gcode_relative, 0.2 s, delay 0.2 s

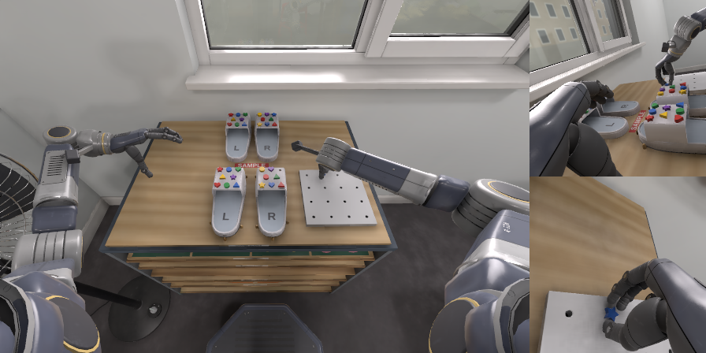R 578 -207 43, 1 -1 -100, 89 -45 1, 19, tips 15 29 125, 24 63 125, 6 63 126, -10 40 66, -22 39 59. L 543 298 156, -8 -65 -76, -52 68 -53, 96, tips 15 23 117, 21 -116 118, 4 -117 119, -12 -117 115, -28 -114 95. Base. Head 0 52. Camera 109 1 622, 61 0 -79, 0 -100 0

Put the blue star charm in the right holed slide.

T1 G91 G1 X0.0 Y0.0 Z0.0 A0.0 B0.0 C0.0 S0.0
T1 M100 (thumb) -0.1 -0.4 -0.2
T1 M100 (index) 0.0 -2.6 0.2
T1 M100 (middle) 0.0 -0.1 -0.3
T2 G91 G1 X0.0 Y0.0 Z0.0 A0.0 B0.0 C0.0 S95.6
